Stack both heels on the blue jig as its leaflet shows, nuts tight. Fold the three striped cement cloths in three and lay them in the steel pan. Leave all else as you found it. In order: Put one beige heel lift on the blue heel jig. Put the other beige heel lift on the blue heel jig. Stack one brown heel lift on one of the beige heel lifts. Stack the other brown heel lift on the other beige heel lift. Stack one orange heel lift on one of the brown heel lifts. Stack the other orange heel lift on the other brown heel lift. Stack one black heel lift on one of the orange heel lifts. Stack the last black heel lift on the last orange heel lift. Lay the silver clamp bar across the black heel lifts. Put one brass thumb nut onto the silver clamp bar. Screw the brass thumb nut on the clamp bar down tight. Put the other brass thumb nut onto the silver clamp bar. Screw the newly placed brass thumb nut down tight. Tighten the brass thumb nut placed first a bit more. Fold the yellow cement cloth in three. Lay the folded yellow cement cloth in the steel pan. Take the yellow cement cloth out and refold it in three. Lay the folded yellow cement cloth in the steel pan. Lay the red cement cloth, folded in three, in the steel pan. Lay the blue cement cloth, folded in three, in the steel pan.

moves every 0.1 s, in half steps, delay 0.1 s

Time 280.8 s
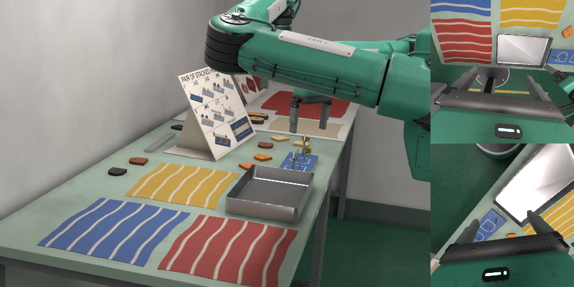C515 R577610703500600500421500439110e661554746 L542567648499600500539501592110e513533564

B523441500
B525437500
B525434500
B526432500
B526432500
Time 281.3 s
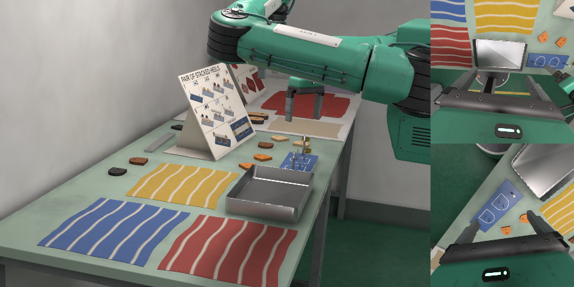C515 R578610740500600500421500439110e662554782 L543567685499600499539501592110e514533600

B527431500
B526433500
B526433500
B526433500
B525436500
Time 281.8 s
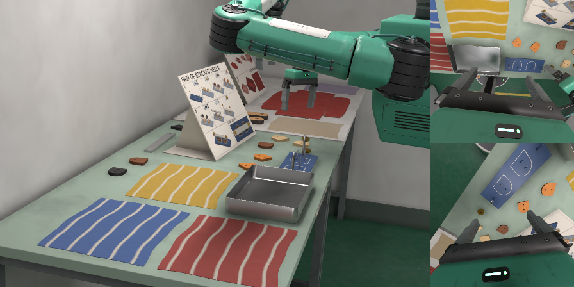C515 R579610779500600500421500439110e663554821 L544567724499600499539501592110e515533639

B524438499
B522442500
B521446500
B519450500
B517455500
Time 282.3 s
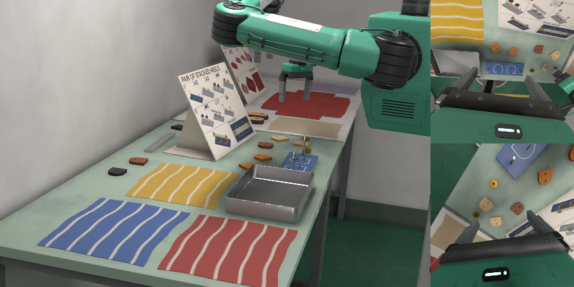C515 R580610809500600500421500439110e664554848 L545567754499600499539501592110e516533666

B515461500
B513467500
B511472500
B508478500
B506485500
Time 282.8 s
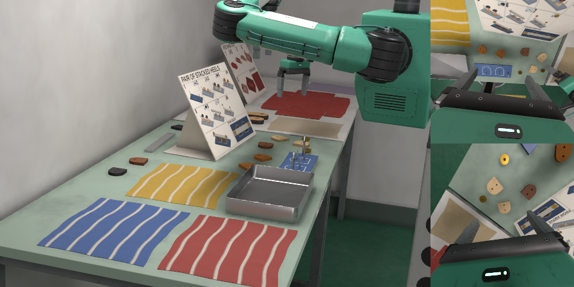C515 R581610830500600500421500439110e664554872 L546567775499600499539501592110e517533689

B503492500
hold
hold
hold
hold
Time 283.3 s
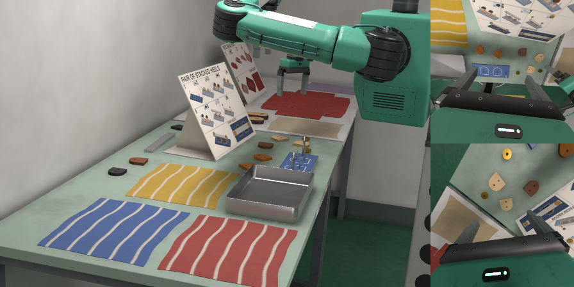C515 R581610832500600500421500439110e665554874 L546567777499600499539501592110e517533692

hold
R499510499500500500489 L493502487e497490486
R497524497500500500479 L484504471e493474466
R491544497 L470508450e487484447
R489562500500500500489 L459512436
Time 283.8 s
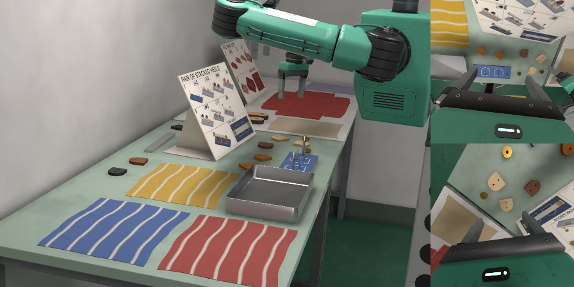C515 R580614832500600500421500439089e664554874 L544568774499600499539501592110e516531688

R487578502 L450518425
R486586503 L445520418
R486580503 L445518415
R487570502501500501500 L447518417
R492552500 L447518417
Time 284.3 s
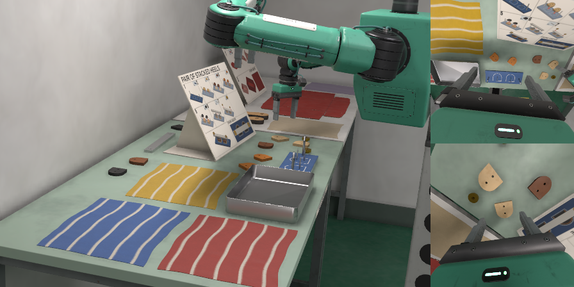C515 R576637833500600500421500439078e659563873 L528574751500600500539501592110e511536661

R496532499 L445520418
R499512499 L444520417
L444522422500500500492
R501498499 L437526438503500500500
L431534457507502498491
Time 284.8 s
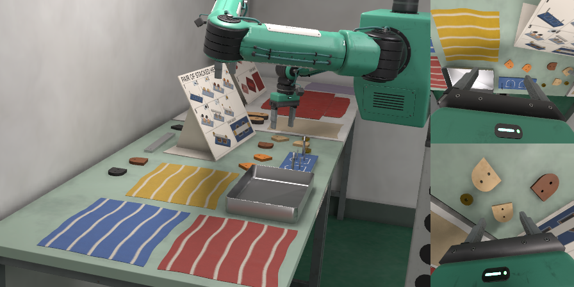C515 R575641833500600500421500439078e658564873 L514579733500600500539500592102e512540643

L426542479508502497500e506526467
Re492494500 L421548497511502497494e501528484
L418550508514504497500e500532500
L418552511515504495493
L417554509515504495500
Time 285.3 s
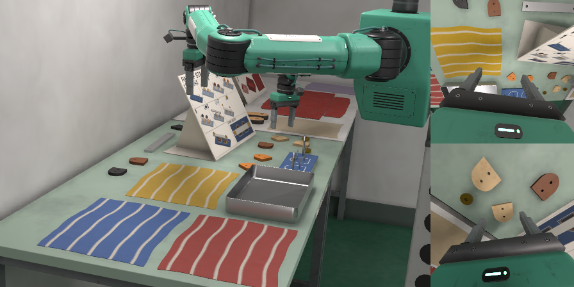C515 R575641833500600500421500439078e658563873 L491593731505599511542488590083e513550635

L417552509514504497494
L418550511514502497500
L420550512514502497500
L424546511514504497500
L431542509513504498500
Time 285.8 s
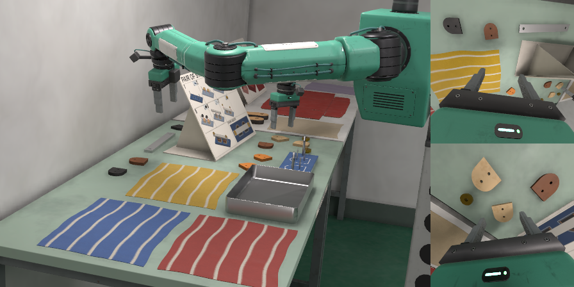C515 R575641833500600500421500439078e658563873 L469607734510597523544474586077e513559642

L449532507510502498500
L469520507507500498500
L486506503
hold
hold
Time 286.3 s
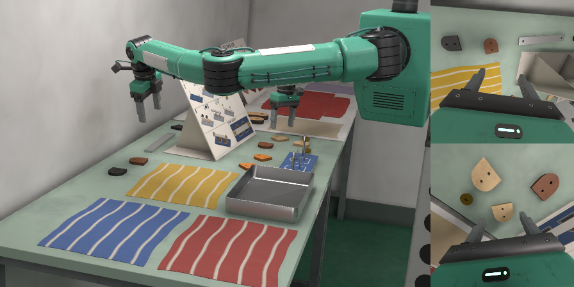C515 R575641833500600500421500439078e658563873 L460612735512595528544469584077e512562647

hold
hold
L504498498
L504496498
hold
hold
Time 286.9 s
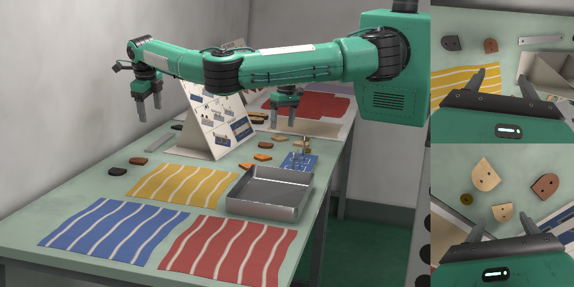C515 R575641833500600500421500439078e658563873 L461612735512595528544469584077e512562646

hold
R500506497500500500492
R500518497500500500491
R501532496
R501538496
R501538496501500499500
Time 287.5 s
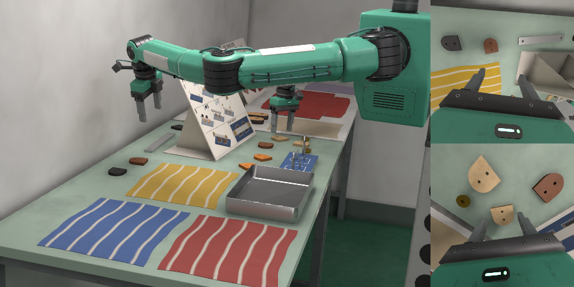C515 R575648833500600500421500439069e656566873 L461612735512595528544469584077e512562646

R500532497
R501522499
R501512499
R501504499
hold
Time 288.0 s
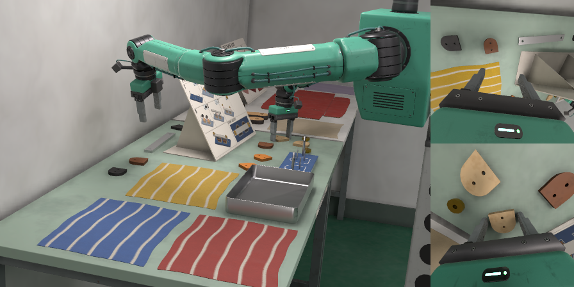C515 R575653833501600500421501439069e655568872 L461612735512595528544469584077e512561646

hold
R501498499501500501471
hold
R501498499500500500500
hold
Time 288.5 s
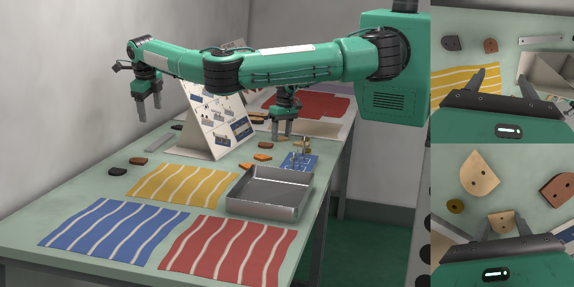C515 R575653833500600501421500439055e655568872 L461612735512595528544469584077e512562646

hold
hold
R501488499
R501474499
R501456493
R502442486500498500500
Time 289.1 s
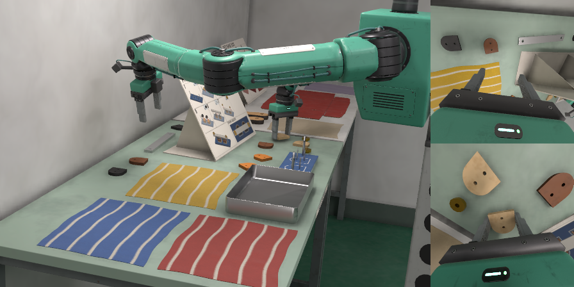C515 R575649832500600500421500438055e656567873 L461612735512595528544469584077e512562646

R506438467500492500500
R506442447500486500500
R508450425500482500500
R509458409499478499500
R510460402499476499500
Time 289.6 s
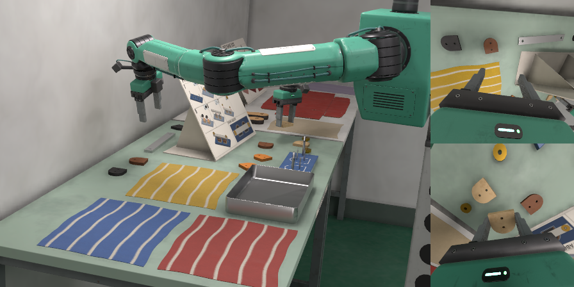C515 R577634817500600500430500429055e651565873 L461612735512595528544469584077e512562646

R509462401500476500500
R507466399500478500500
R504474399500480500500e415510480
R500484398499482499500e406516471
R499494397499482499500e401524462
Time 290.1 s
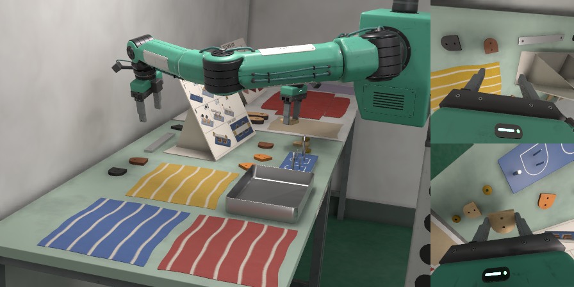C515 R578627794500600500444500417055e636567870 L461612735512595528544469584077e512561646

R496500394500484500500e395526453
R494502395500484500500
R494502395500484500500
R494504395500484500500
R494504395500484500500
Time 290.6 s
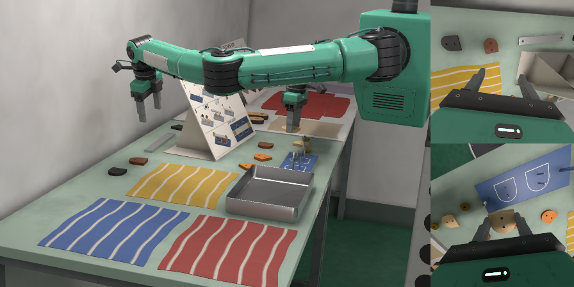C515 R576627763500600501459501409055e603575852 L461612735512595528544469584077e512562646

R494504395499484499500
R496502402497486500500
R498502412499488501500
R498502435499490501500
R499500458500494500500
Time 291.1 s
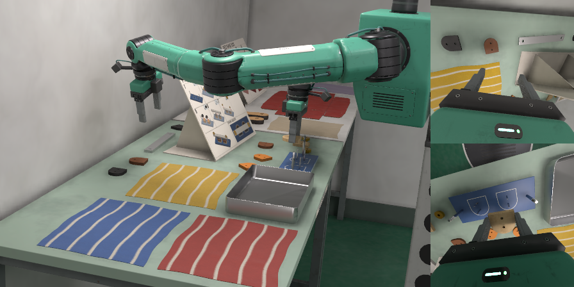C515 R575628740500600500469500405055e586579835 L461612735512595528544469584077e512562646

R501498482
R503498494
hold
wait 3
R503500503
R503500506
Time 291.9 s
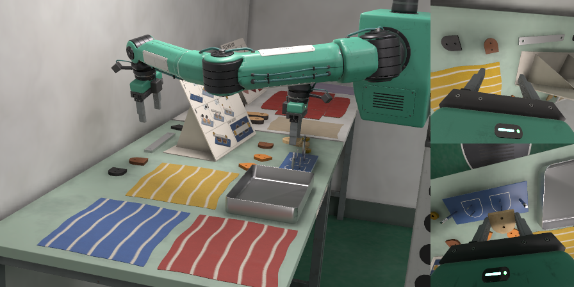C515 R574629737500600500471500404055e582580829 L461612735512595528544469584077e512562646

hold
hold
hold
R506502500
R510506498500498500500
R515514495
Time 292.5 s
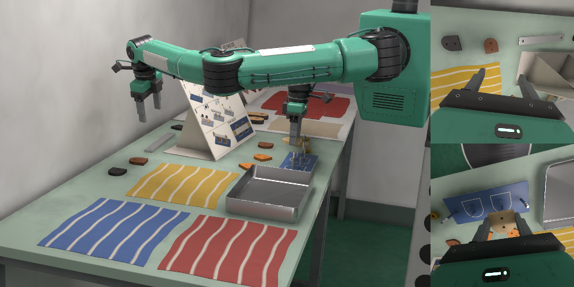C515 R574629737500600500471500404055e583580830 L461612735512595528544469584077e512562646

R520520497499498501500
R520524497
R517526497
R511526497500498500500
R507522498
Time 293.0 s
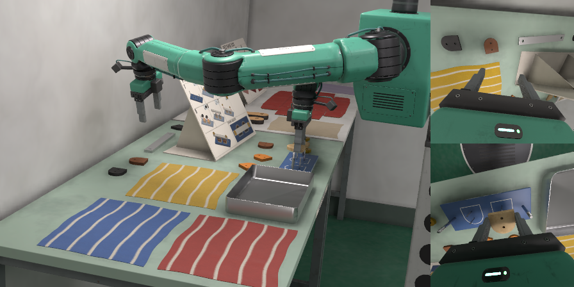C515 R579635736500600500472500404055e584585829 L461612735512595528544469584077e512562646

R503516500
R501508501
R501502501
hold
hold
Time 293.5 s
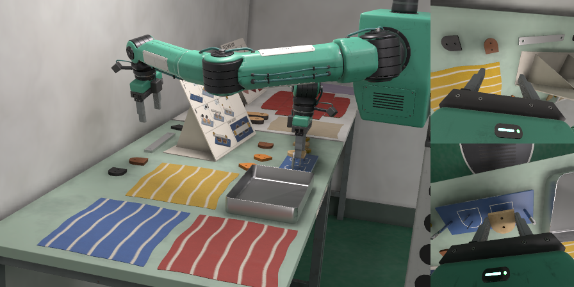C515 R579639736500600500473500404055e585586829 L461612735512595528544469584077e512562646

R503502500
R503504500
R503508500
R503512500501502501500
R501516501
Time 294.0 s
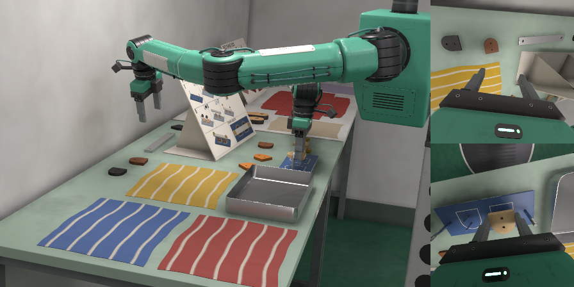C515 R579640736500600500473500404055e585586829 L461612735512595528544469584077e512562646

R501518501
R503520503
R501522501500500500500
R501522501
R503522500
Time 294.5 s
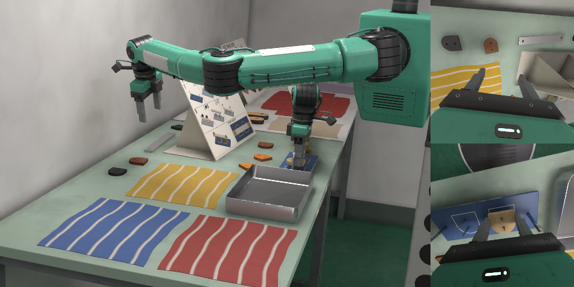C515 R579646736500600500472500404055e586589829 L461612735512595528544469584077e512562646

R503516500
R501508501
R501502501
hold
hold
